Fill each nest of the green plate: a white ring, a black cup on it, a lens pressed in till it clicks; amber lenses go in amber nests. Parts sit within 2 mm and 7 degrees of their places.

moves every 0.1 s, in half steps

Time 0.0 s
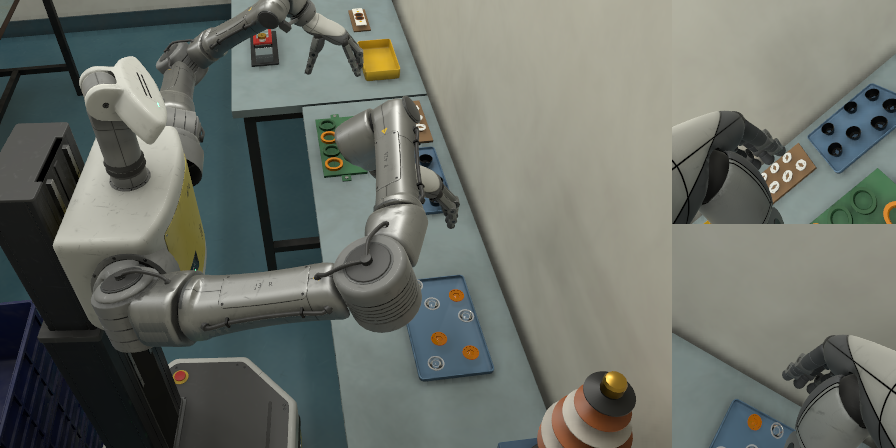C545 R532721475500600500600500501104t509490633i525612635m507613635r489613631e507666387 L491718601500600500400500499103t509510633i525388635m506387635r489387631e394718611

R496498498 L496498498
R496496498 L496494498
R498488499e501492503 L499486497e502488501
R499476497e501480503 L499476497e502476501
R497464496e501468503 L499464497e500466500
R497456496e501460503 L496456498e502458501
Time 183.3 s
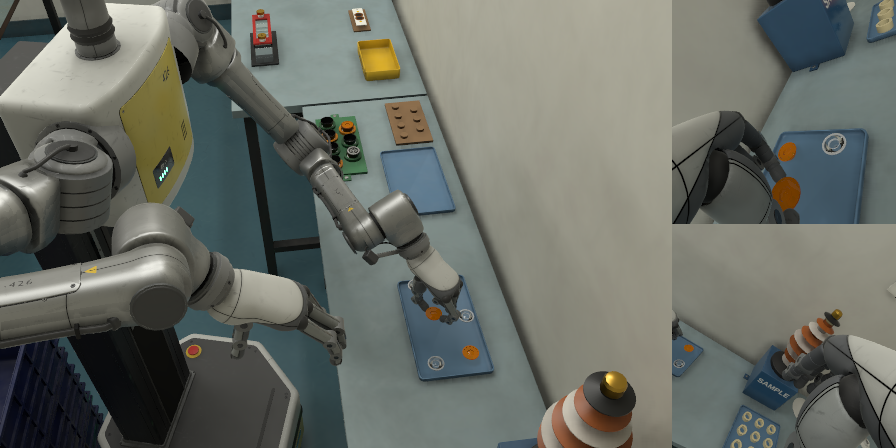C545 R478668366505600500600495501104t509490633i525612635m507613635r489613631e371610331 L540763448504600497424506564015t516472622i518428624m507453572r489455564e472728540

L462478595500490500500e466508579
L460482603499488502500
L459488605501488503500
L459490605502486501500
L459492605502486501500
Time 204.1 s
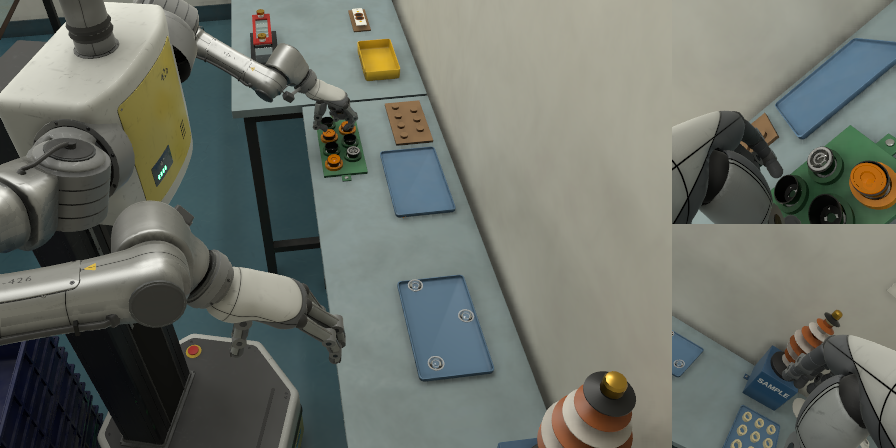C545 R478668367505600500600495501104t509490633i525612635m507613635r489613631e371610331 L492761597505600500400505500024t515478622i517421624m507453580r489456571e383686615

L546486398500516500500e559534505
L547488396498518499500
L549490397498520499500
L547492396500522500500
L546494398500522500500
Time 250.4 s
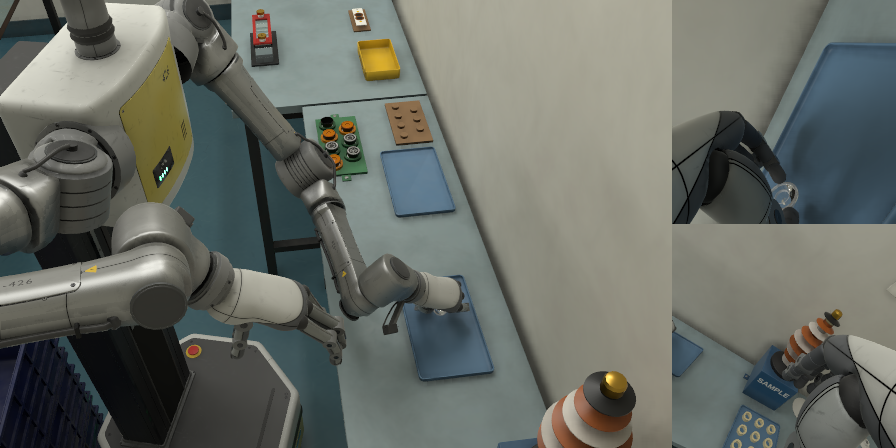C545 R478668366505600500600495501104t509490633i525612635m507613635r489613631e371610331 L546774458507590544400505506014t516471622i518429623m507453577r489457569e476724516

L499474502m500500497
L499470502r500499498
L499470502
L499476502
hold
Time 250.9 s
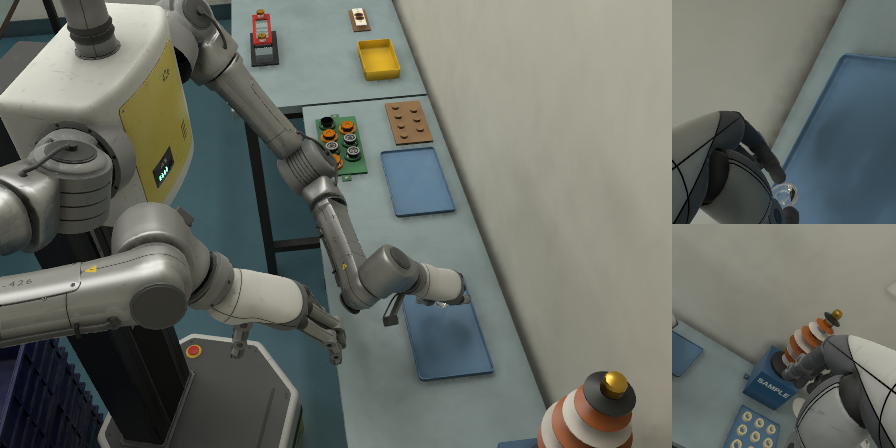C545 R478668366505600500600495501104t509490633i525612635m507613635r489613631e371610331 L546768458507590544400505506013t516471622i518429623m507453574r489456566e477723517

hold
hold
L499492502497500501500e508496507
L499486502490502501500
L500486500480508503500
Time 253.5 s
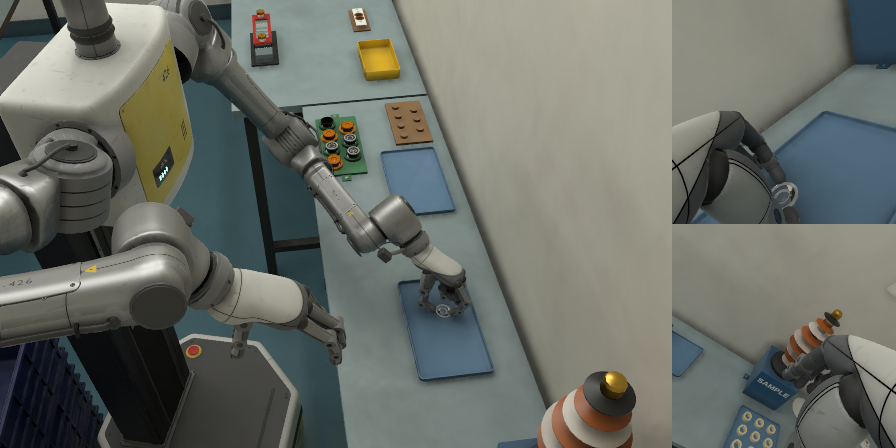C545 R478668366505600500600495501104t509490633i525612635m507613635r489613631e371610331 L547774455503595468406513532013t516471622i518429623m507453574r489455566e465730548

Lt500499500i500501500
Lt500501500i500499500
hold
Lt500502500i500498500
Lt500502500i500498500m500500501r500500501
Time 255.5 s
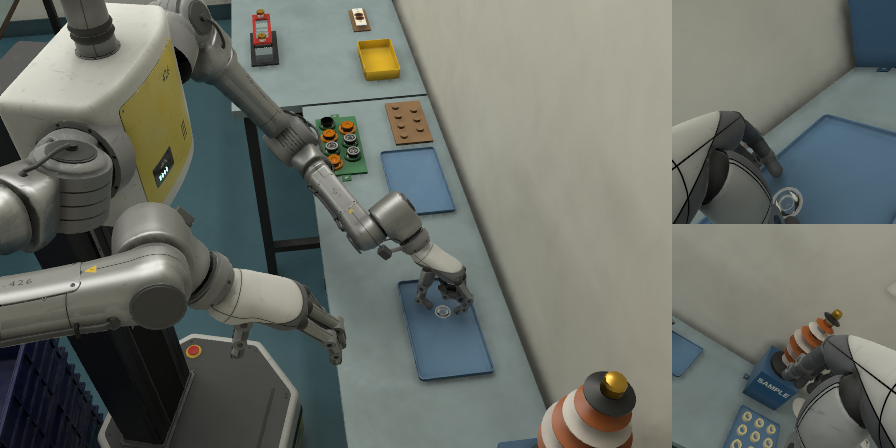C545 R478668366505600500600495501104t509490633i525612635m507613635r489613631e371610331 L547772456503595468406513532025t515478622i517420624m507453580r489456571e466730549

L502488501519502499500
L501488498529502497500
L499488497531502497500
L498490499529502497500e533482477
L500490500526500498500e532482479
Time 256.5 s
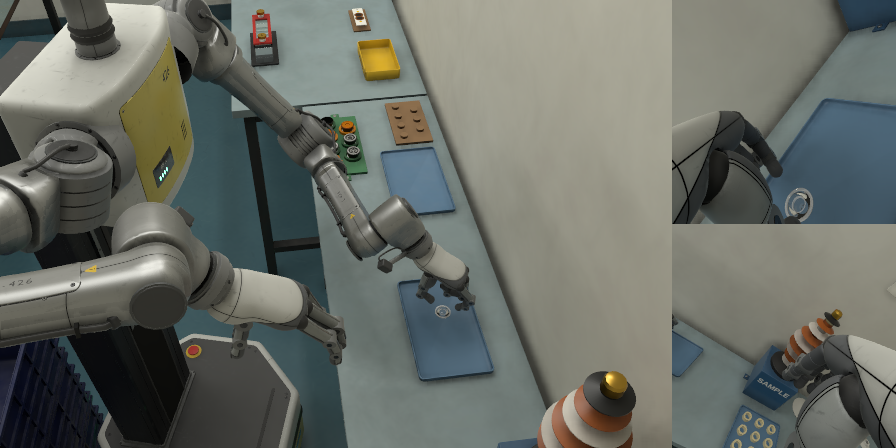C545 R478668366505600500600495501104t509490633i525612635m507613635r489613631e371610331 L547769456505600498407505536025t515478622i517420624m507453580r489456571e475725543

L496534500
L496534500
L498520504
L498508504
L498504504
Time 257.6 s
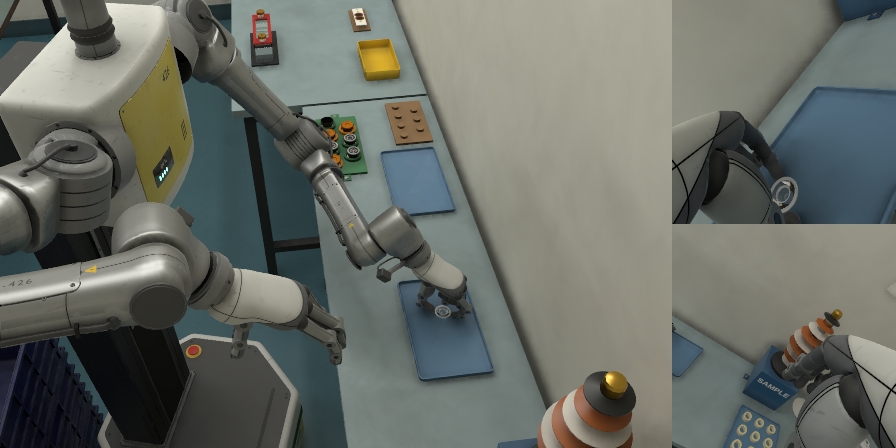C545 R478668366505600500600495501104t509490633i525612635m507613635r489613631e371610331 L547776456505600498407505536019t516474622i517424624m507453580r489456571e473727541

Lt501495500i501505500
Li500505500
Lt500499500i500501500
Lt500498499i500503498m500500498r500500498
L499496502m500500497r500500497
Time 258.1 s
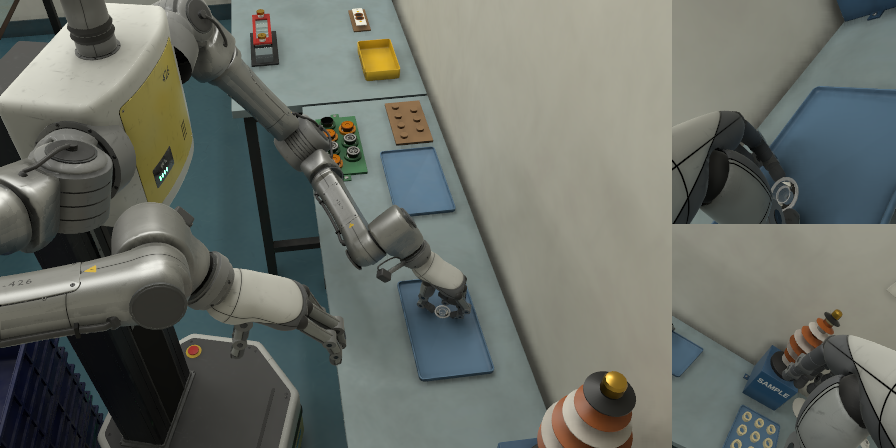C545 R478668366505600500600495501104t509490633i525612635m507613635r489613631e371610331 L547776456505600498407505536016t516472622i518427623m507453579r489456570e473727541

L499492502t500496499i500504499m500500496r500500497
L499486502m500500497r500500497
L499478502
L498474504m500499498r500499498
L497480501
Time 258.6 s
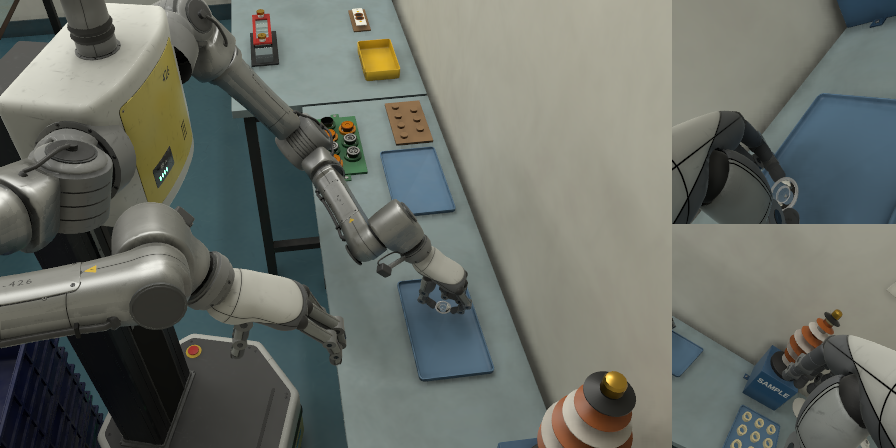C545 R478668366505600500600495501104t509490633i525612635m507613635r489613631e371610331 L547771456505600498407505536016t516472622i517427624m507453574r489456566e474726542

hold
hold
hold
L498490504t500496499i501504498m500500499r500500499
L499480506t500495499
L493472517t500495499m500500498
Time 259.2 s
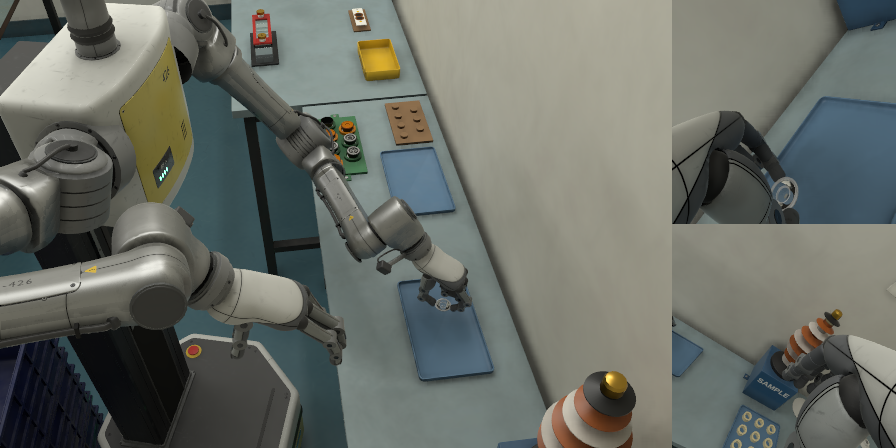C545 R478668366505600500600495501104t509490633i525612635m507613635r489613631e371610331 L547769456505600498407505536016t516472622i518427623m507452573r489455565e474726542

L487468532500498500500t500495499r500499499
L479468552500496500500t500496499e493496546
L474472570500496500500
L467476587500496500500
L463480598502494501500
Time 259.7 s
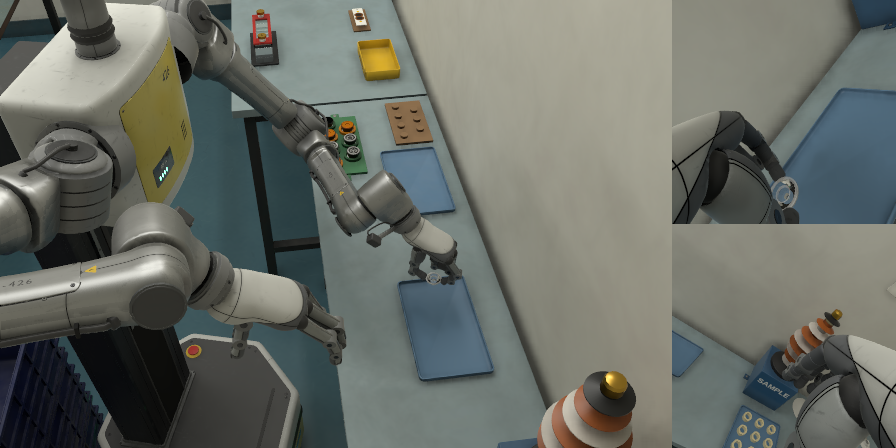C545 R478668366505600500600495501104t509490633i525612635m507613635r489613631e371610331 L542762470506600498406506534015t516472622i518427623m507452572r489454564e470726556

L460484603502492501500
L461486606499492502500
L460490608499492502500e447486590
L459492610502490501500e445480589
L459494610502490501500e441476584
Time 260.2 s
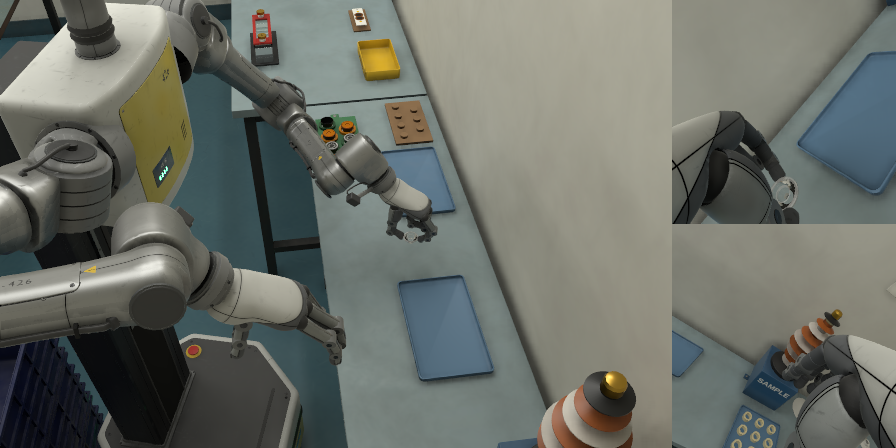C545 R478668366505600500600495501104t509490633i525612635m507613635r489613631e371610331 L531759498505600498404506527015t516472622i518427623m507452572r489454564e456723579

L458494607500490500500e436472581
L460496608500490500500
L459498610502488501500
L458498607502488501500
L458498607500490500500
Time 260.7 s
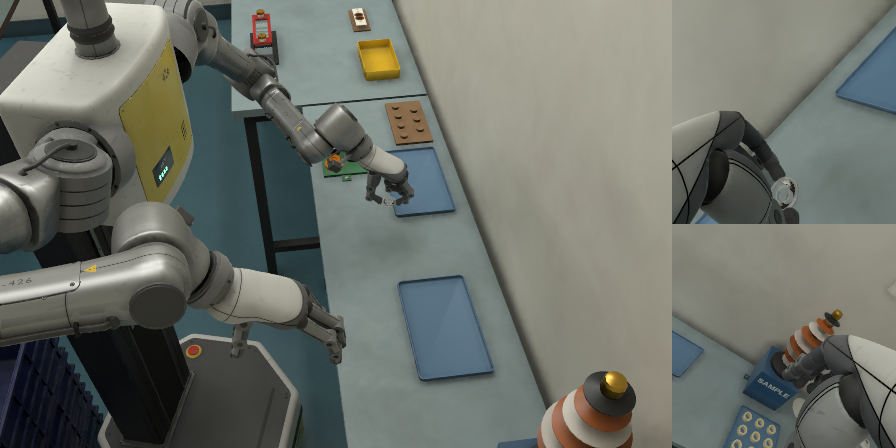C545 R478668367505600500600495501104t509490633i525612635m507613635r489613631e371610331 L521758525505600499402505517015t516472622i518427623m507452572r489454564e438715599

L459500610500490500500
L460500608500488500500e426438560
L458500607502488501500
L458500607502488501500
L458500607500488500500
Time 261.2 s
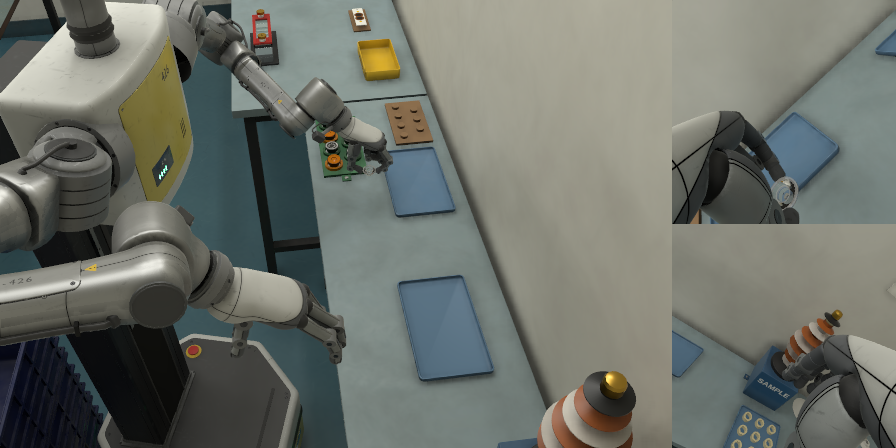C545 R478668367505600500600495501104t509490633i525612635m507613635r489613631e371610331 L511758553505600499400505507015t516472622i518427623m507452572r489454564e417699614

L459500605500490500500
L459502605502490501500
L460504608503490499500
L460504608501490498500e437440516
L458504607500490500500
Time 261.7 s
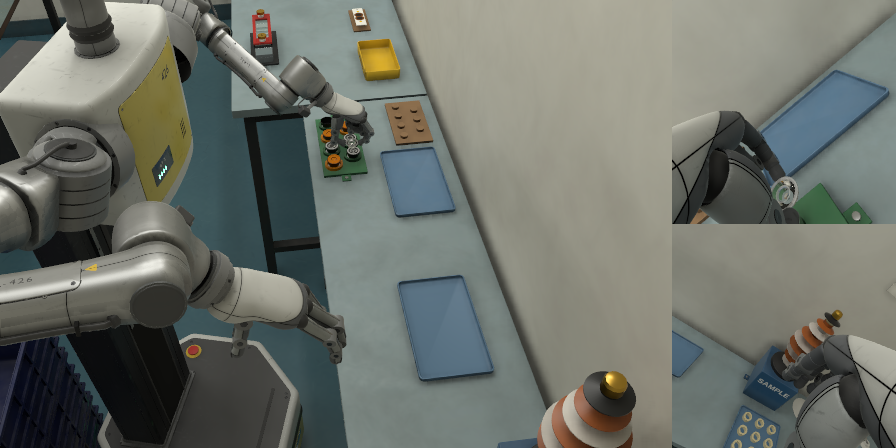C545 R478668367505600500600495501104t509490633i525612635m507613635r489613631e371610331 L501758581505600500400505499015t516472622i518427623m507452572r489454564e399682621

L459504605500490500500
L459506605503492499500
L459508601503492499500
L461510597502492501500
L466510588500494500500
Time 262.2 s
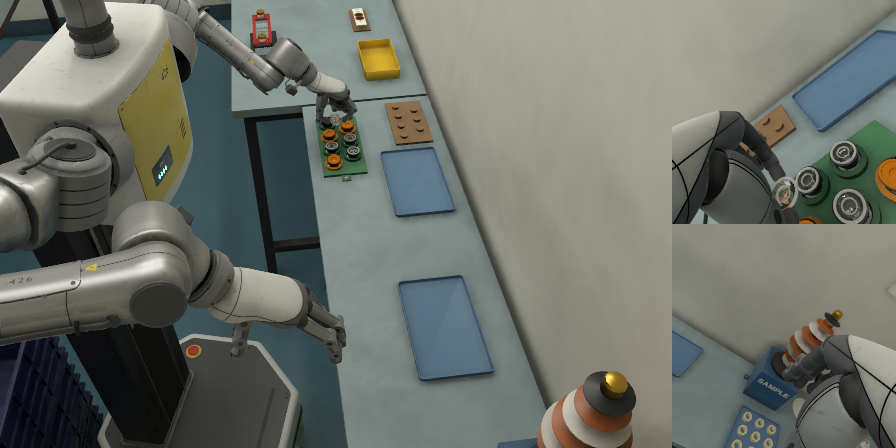C545 R478668367505600500600495501104t509490633i525612635m507613635r489613631e371610331 L491760608505600500401505491015t516472622i518427623m507452572r489454564e387670622

L469512579500496500500
L475518564501496498500
L480524550503496499500
L488530530
L494532511
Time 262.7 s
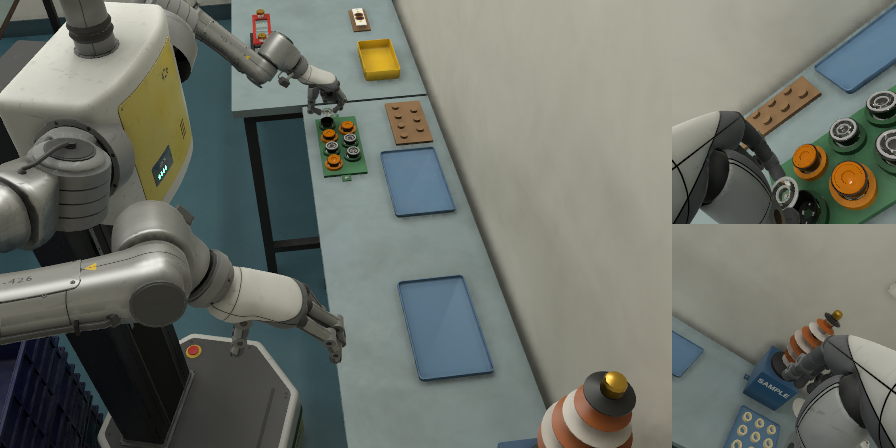C545 R478668367505600500600495501104t509490633i525612635m507613635r489613631e371610331 L485766624505600501401506488015t516472622i518427623m507452572r489454564e384670622

L498528499
L499518497500500500500
hold
hold
hold
hold
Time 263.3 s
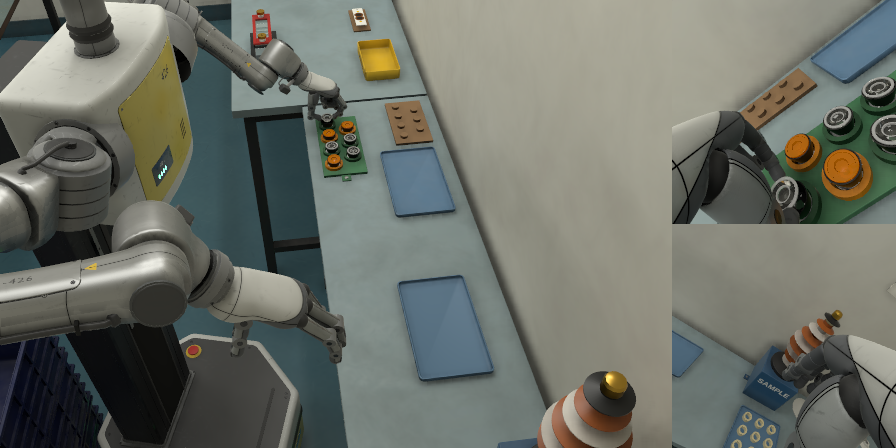C545 R478668367505600500600495501104t509490633i525612635m507613635r489613631e371610331 L485770624505600501401505488015t516472622i518427623m507452572r489454564e384674620

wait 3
L499498497t500498500i500502500
Lt500499500i500501500
Lt500501500i500499500
hold
Lt500501500i500499500
Lt500502500i500499500
Lt499505500i499495500
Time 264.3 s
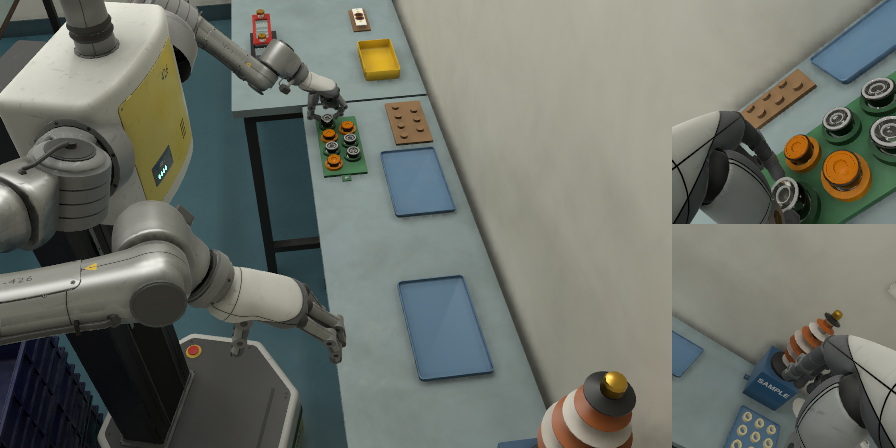C545 R478668367505600500600495501104t509490633i525612635m507613635r489613631e371610331 L485770623505600501401505488018t516474622i518425623m507452572r489454564e384674620

Li499496500m500500501r500500501
Lm500501504r500501504
Lt500501500i500499500m500501506r500501505
Lm500500506r500501505
Lr500501503
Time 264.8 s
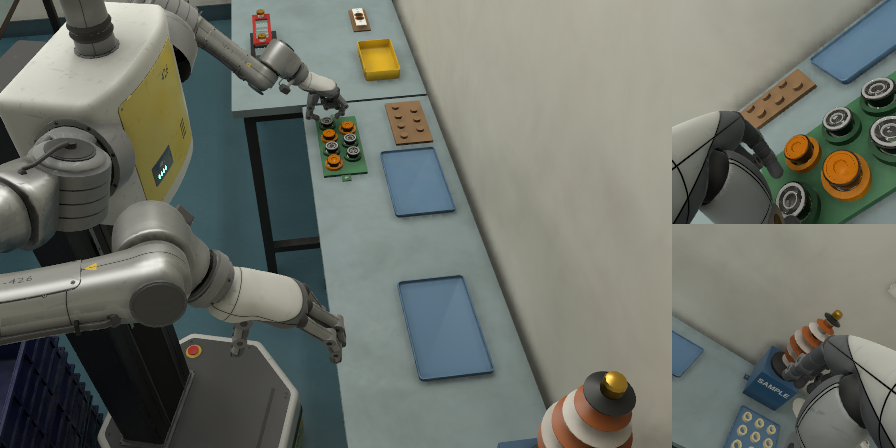C545 R478668367505600500600495501104t509490633i525612635m507613635r489613631e371610331 L485770623505600501401505488024t515478622i517421624m507453577r489456569e384674620

L497496501m500500502r500501502
L497492501
L500486500m500500501
L500482500
L498482499
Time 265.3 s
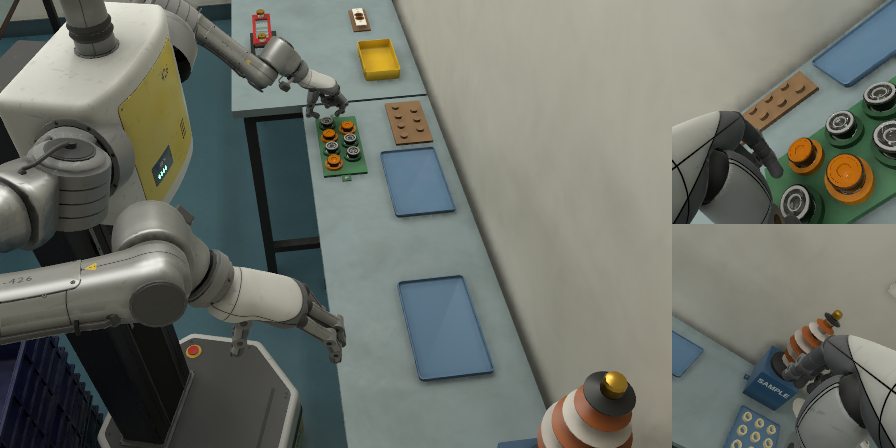C545 R478668367505600500600495501104t509490633i525612635m507613635r489613631e371610331 L485768623505600501401505488024t515478622i517421624m507453580r489457571e384671621

hold
hold
hold
Lt500497500i500503500
L497498501500502500500t501495500i501505500
L497500501500506500500
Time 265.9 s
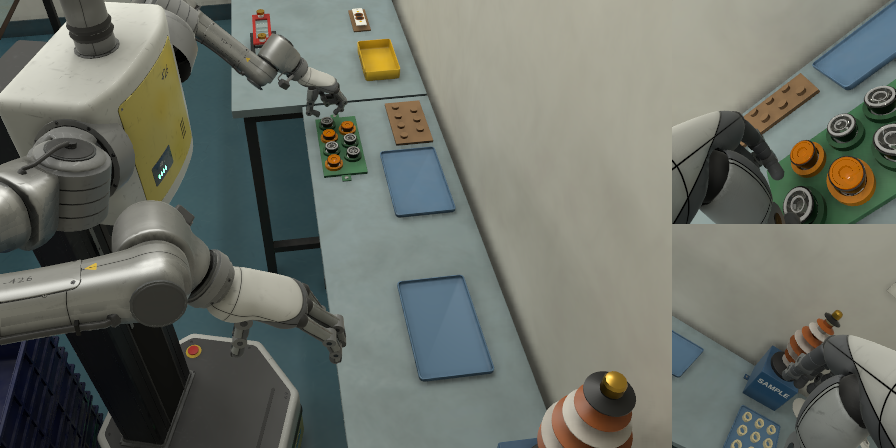C545 R478668367505600500600495501104t509490633i525612635m507613635r489613631e371610331 L485767623505600501401505489019t516475622i517425624m507453580r489457571e384670621

L497502501500508500500t501495500i501505500
Lt501495500i500505500
L500500500t501495500i500505500
Lt501495500i500505500
Lt501495500i501505500
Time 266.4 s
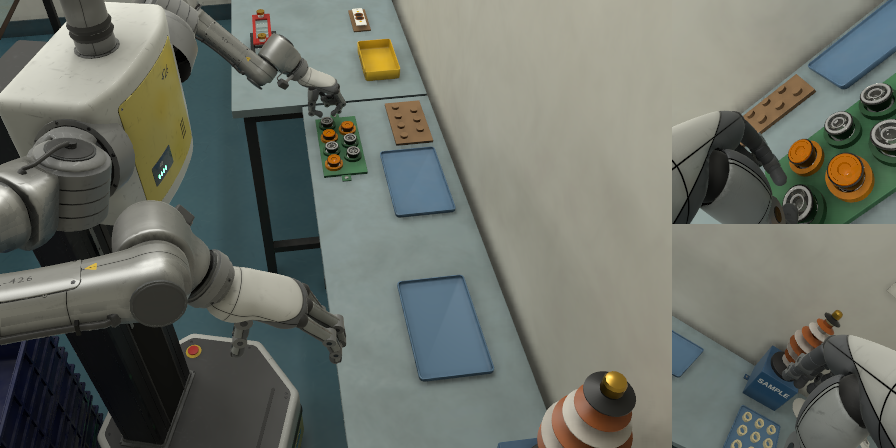C545 R478668367505600500600495501104t509490633i525612635m507613635r489613631e371610331 L485767624505600501400505492009t517467622i518432624m507453580r489457571e385669622

Lt501495500i501505500
Lt501495500i501505500
Lt501495500i500505500
Lt501496500i500505500
Lt501495500i500505500
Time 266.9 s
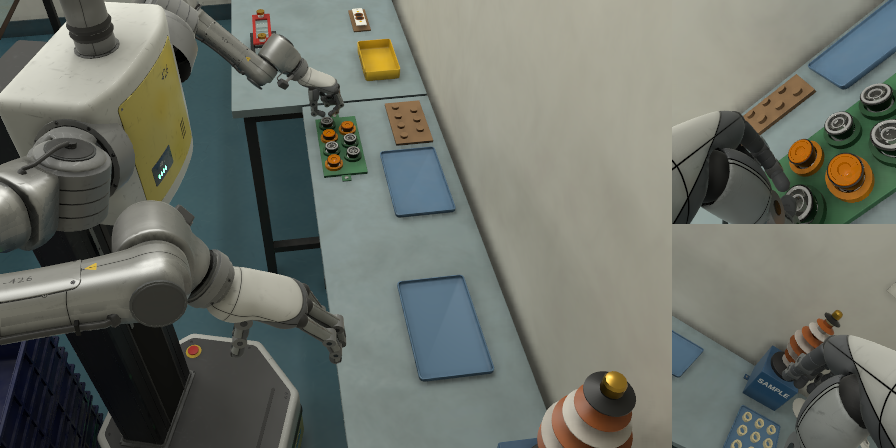C545 R478668367505600500600495501104t509490633i525612635m507613635r489613631e371610331 L485767624505600500400505492000t518460622i519439624m507453580r489457571e385669622

Lt501496500i501505500
L500506500t501496500i501505500
L500518500t500499500i500501500
L498522499t500497499i500504498m500500499r500500499
L497518501t501494498i501506497m500500496r500500497
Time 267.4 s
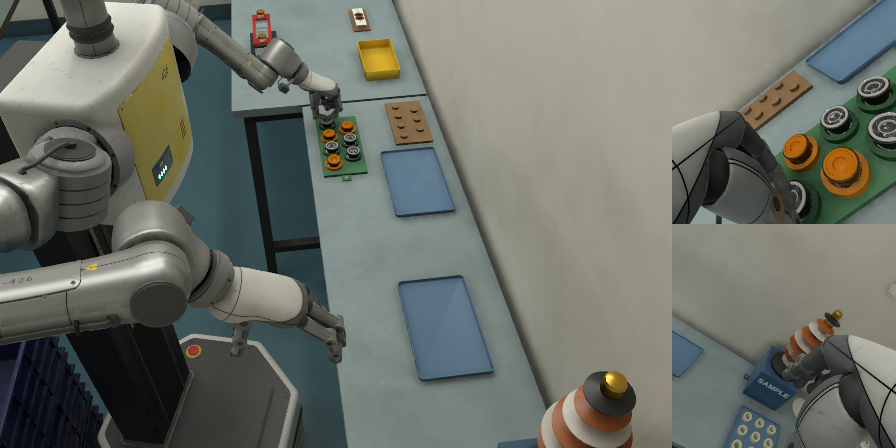C545 R478668367505600500600495501104t509490633i525612635m507613635r489613631e371610331 L485770624505600500400505492000t518457622i520444623m507453579r489457570e386672621

L497518501i501506497
L496526500m500500497r500500497
L495534502m500500497r500500497
L494542503m500500497r500500497
L493542505t500495500m500500497r500500497
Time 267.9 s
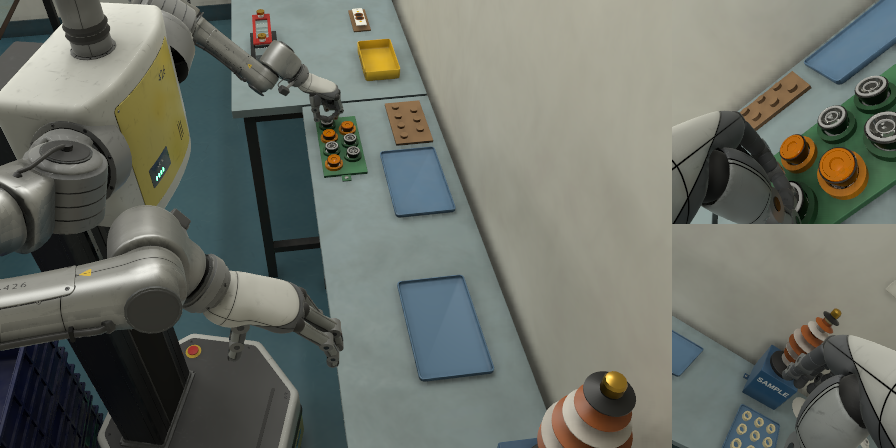C545 R477669366506600500600494501104t509490633i525612635m507613635r489613631e372610331 L486772623506600500400506493000t519455619i520445620m507453574r489457565e386674621

L492542507t500495501m500500497r500499497
Lt500496501m500500497r500499497
hold
L492534507m500500497r500499498
L493524505
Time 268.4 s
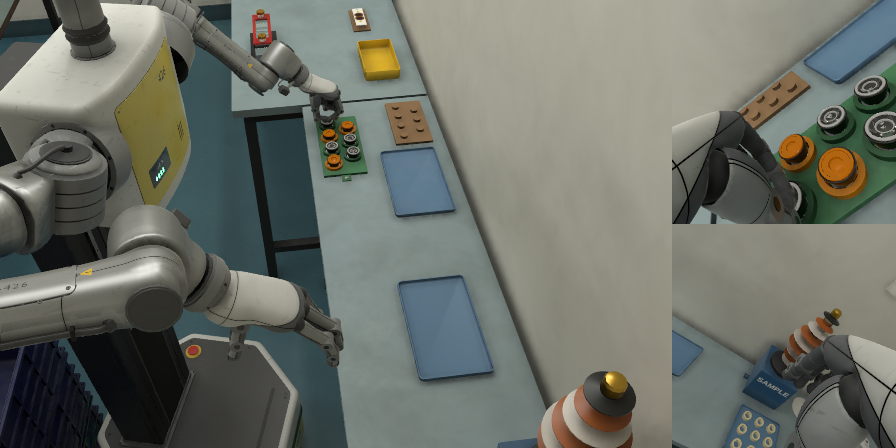C545 R477669366506600500600494501104t509490633i525612635m507613635r489613631e372610331 L486772623506600500400506493000t519455619i520445620m507453570r489455561e387674621

L494516506
L494508506m500499499r500498499
L495504504t500495501
L496498503t500495500
L499490502
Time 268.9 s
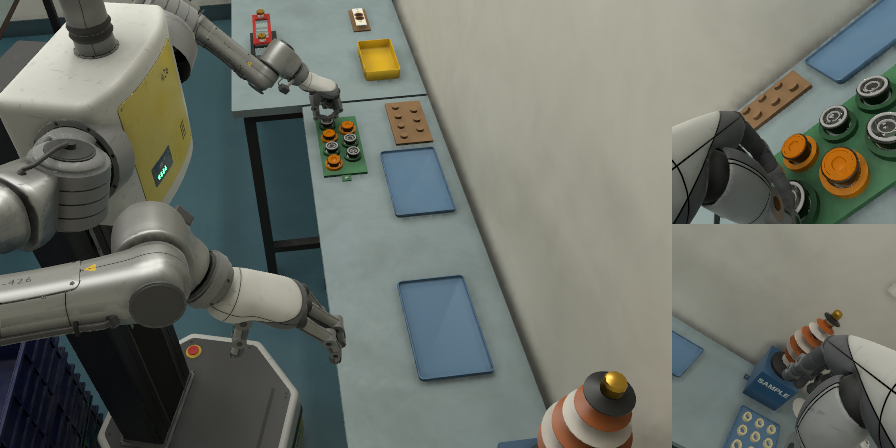C545 R478668367505600500600495501104t509490633i525612635m507613635r489613631e371610331 L485771623505600500400505492000t519456622i520444623m507452568r489453560e386673621

L505480498
L524476490
L539480482t500495498e535492512
L550490479t500495498e543500512
L553496478t500495498
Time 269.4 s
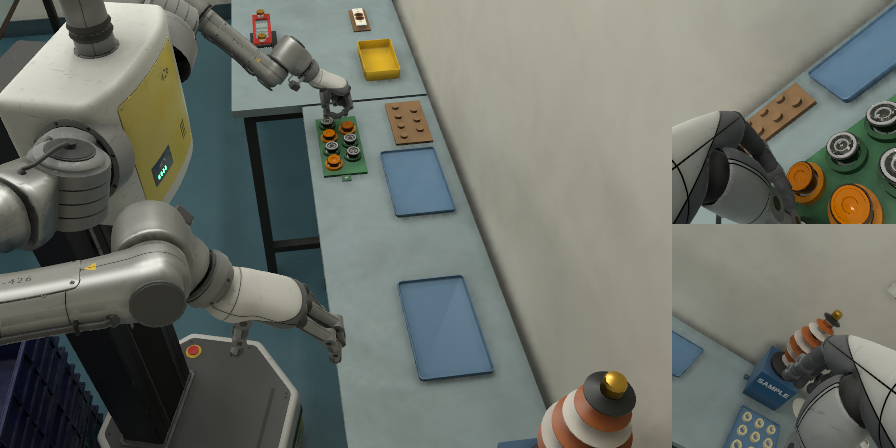C545 R478668367505600500600495501104t509490633i525612635m507613635r489613631e371610331 L494767620505600501400505492000t519456622i520444623m507452568r489453560e392671623

L541500483t500495498
L526500489t500496499i501504499m500500499
L512500495t500498499i500502499m500500501r500501501
Lm499501503r500502503
Li500502499m499501504r500502504
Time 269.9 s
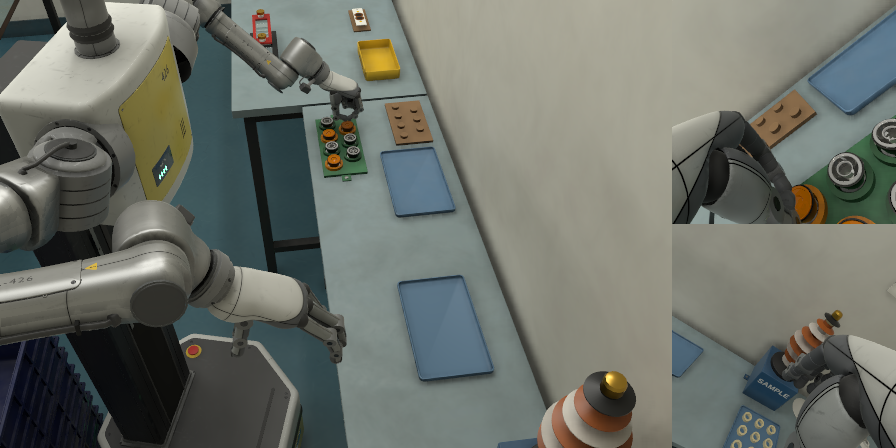C545 R478668367505600500600495501104t509490633i525612635m507613635r489613631e371610331 L499767618505600500400505492000t519456622i520443623m507452570r489454562e397673624

Lm500501504
Lm500500503
L500508500r500500501
L500518500
L500520500
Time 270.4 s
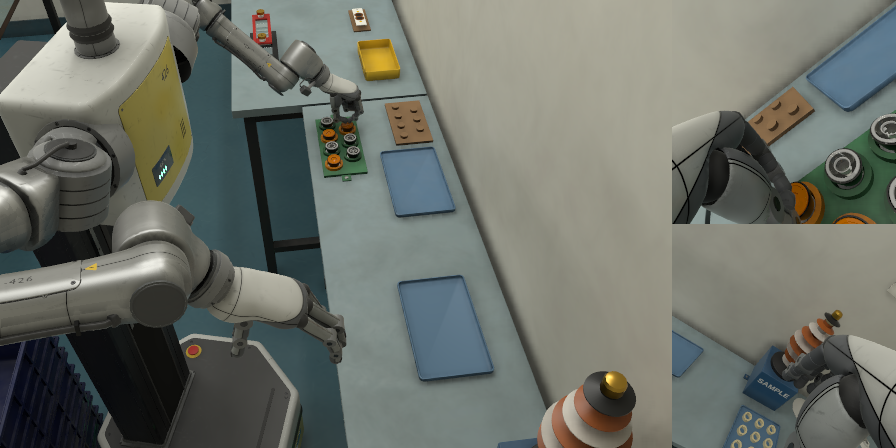C545 R478668367505600500600495501104t509490633i525612635m507613635r489613631e371610331 L499770618505600500400505492000t519456622i519443624m507453573r489455565e397674624

L500518500
L498520499t500498500
L494526499t500497499m500500501
L493534501t501495499i501504499m500500499r500500499
L494540503m500499497r500499498
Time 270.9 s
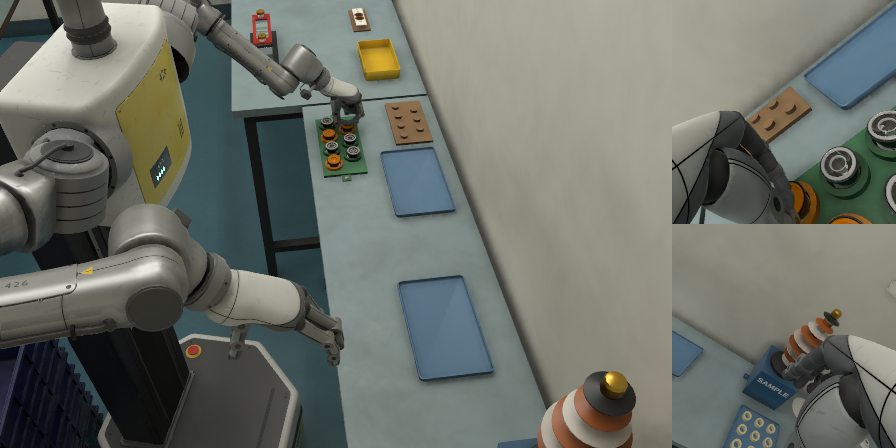C545 R477668366506600500600494501104t509490633i525612635m507613635r489613631e371610331 L500771618506600500400506493000t519456620i520445621m507453573r489455564e398678623

L493542505t500495500m500500497r500499497
L493542505t500495501m500500497r500499497
Lt500495501i500504501m500499498
L492540507
L492534507
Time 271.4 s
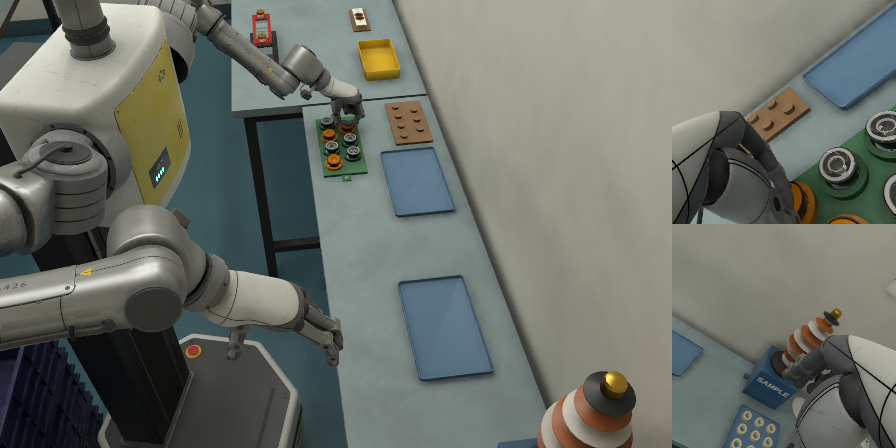C545 R477669366506600500600494501104t509490633i525612635m507613635r489613631e372610331 L500772617506600500400506493000t519455619i521445620m507451569r489454561e399678623

L492524507
L494516506
L494510506
L495504504t500495500m500500499r500499499
L496500503t500495500
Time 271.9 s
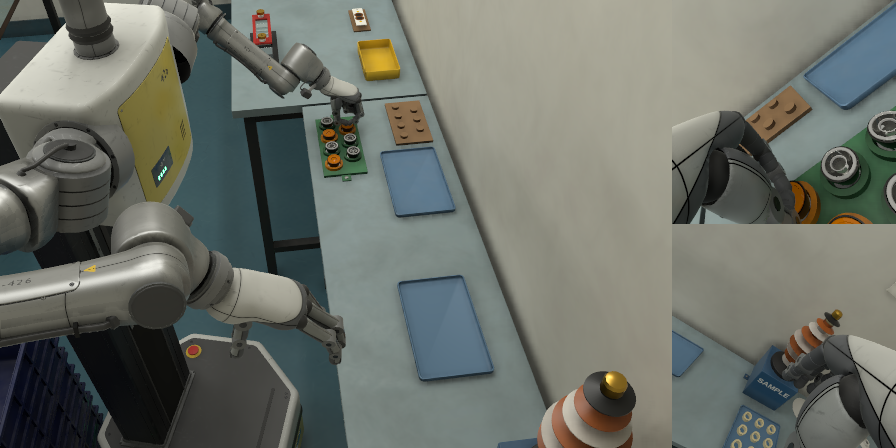C545 R478668367505600500600495501104t509490633i525612635m507613635r489613631e371610331 L500771618505600500400505492000t519456621i520445622m507451568r489453561e398677623

L496490500
L490480497
L476476485
L459480471i501506497
L447492464t501494498
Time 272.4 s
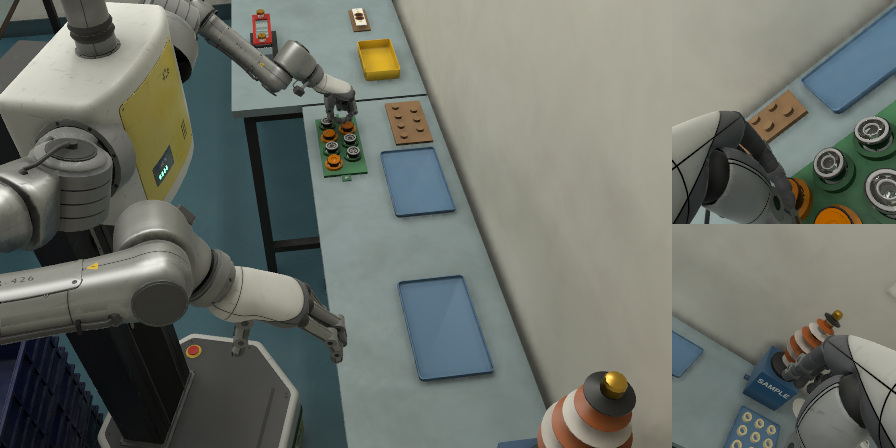C545 R478668367505600500600495501104t509490633i525612635m507613635r489613631e371610331 L494767614505600501400505492000t519456622i520444624m507451568r489453560e393674623

L448498465t501494498
L461500472t501494498
L474502481
L487502491t500498499i500502499m500500501r500501501
Lm500501503r500501502
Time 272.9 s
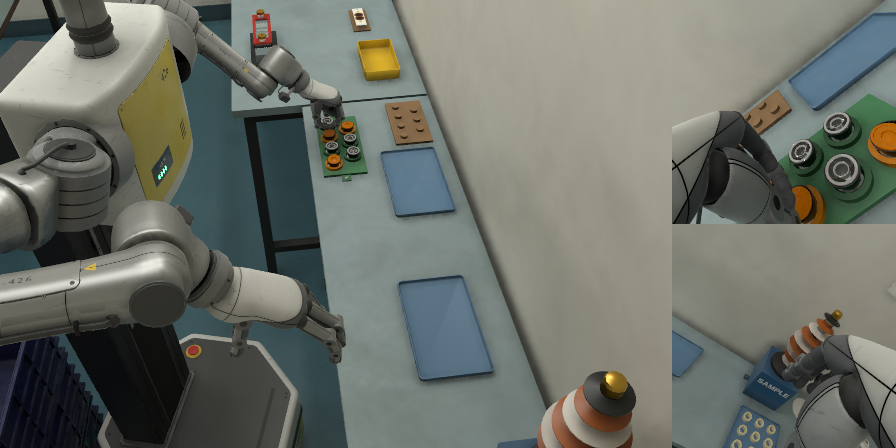C545 R478668367505600500600495501104t509490633i525612635m507613635r489613631e371610331 L486767609505600501400505492000t519456622i520444624m507451568r489453561e384675620

Lm500501504r500502503
Li501502499m500501504r500501503
Lr500501503
L498508499t500498499m500500502
L498518499
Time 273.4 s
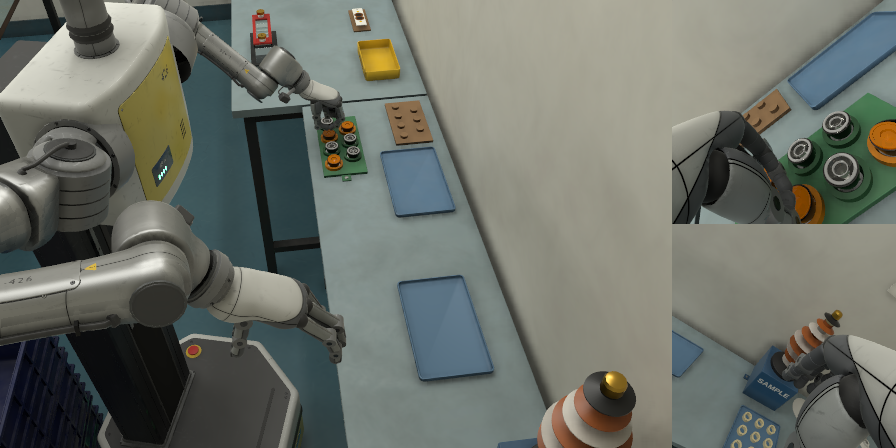C545 R478668367505600500600495501104t509490633i525612635m507613635r489613631e371610331 L486768609505600501400505492000t519456622i520443624m507453573r489455565e384676620

L498522499
L497520501
L497520501
L496526500t501496499i500503499
L495534502t501495499i500504499m500500498r500500498
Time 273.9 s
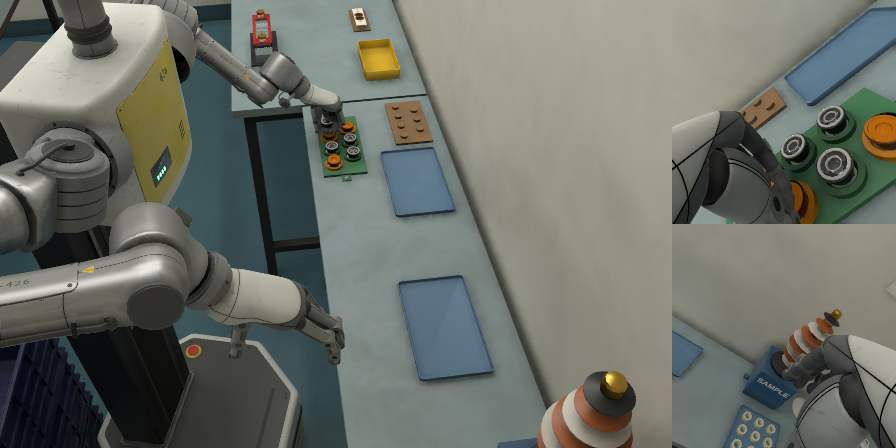C545 R477668366506600500600494501104t509490633i525612635m507613635r489613631e371610331 L487771608506600500400506493000t519456620i520445621m507453573r489455565e384679618

L494540503m500500497r500499497
L494542506t501495500m500500497
L493542508m500499497r500499498
Lt500495501i500504501r500499498
hold
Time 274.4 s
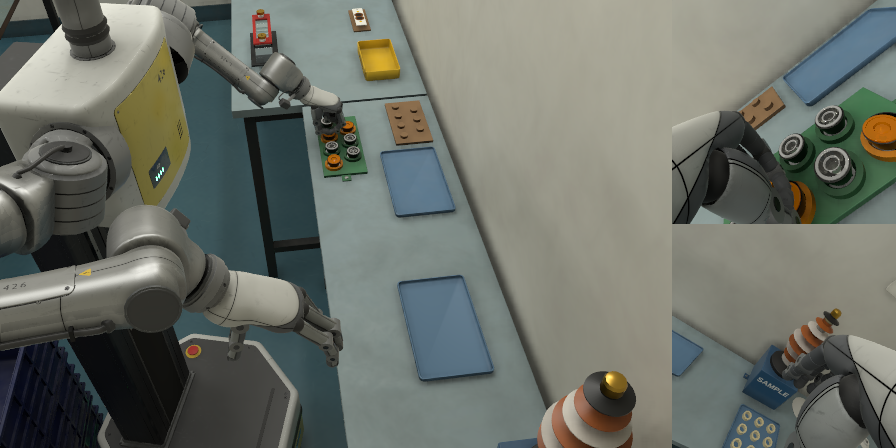C545 R477669366506600500600494501104t509490633i525612635m507613635r489613631e372610331 L487772608506600500400506493000t519455619i520445620m507452569r489454561e385680618

L493534508
L494524506
L494516506
L494510506
L495504504m500500499
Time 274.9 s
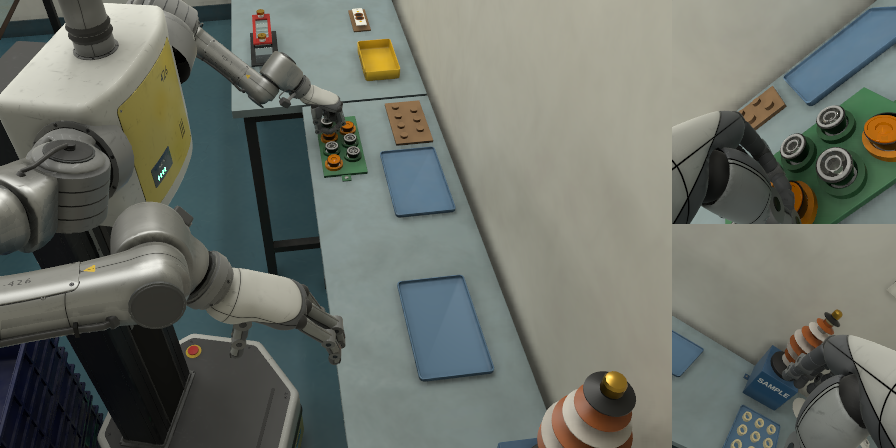C545 R478668367505600500600495501104t509490633i525612635m507613635r489613631e372610331 L487771608505600500400505492000t519456620i520445622m507452568r489453560e384679619

L496500503t500494500
L499490502i501505499
L505480498e509480509
L524476490
L543482484
